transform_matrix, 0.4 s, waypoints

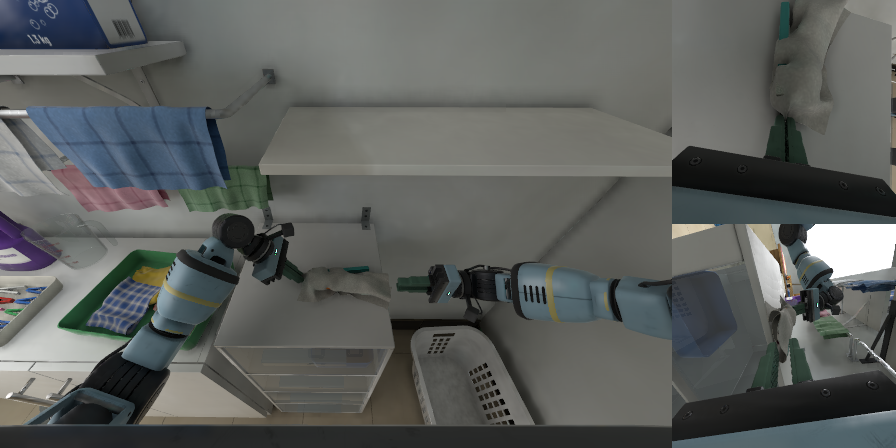R 463 -167 899, 4 100 -6, -5 6 100, 16. L 488 98 896, 0 -57 -82, -100 0 0, 2. Base. Head 0 43. Camera 152 0 1396, 73 0 -68, 0 -100 0
right matrix: -0.998 -0.050 0.037 0.463 0.033 0.062 0.998 -0.167 -0.052 0.997 -0.060 0.899; gripper: 0.016
left matrix: -0.003 -1.000 -0.001 0.488 -0.822 0.003 -0.569 0.098 0.569 -0.001 -0.822 0.896; gripper: 0.002
base: 0.000 0.000 0.000
head: 0.000 0.749

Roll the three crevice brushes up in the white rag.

right matrix: -0.961 -0.277 0.016 0.473 0.000 0.057 0.998 -0.176 -0.277 0.959 -0.055 0.899; gripper: 0.019
left matrix: -0.009 -1.000 0.003 0.488 -0.822 0.006 -0.569 0.097 0.569 -0.008 -0.822 0.893; gripper: 0.000
head: -0.002 0.748
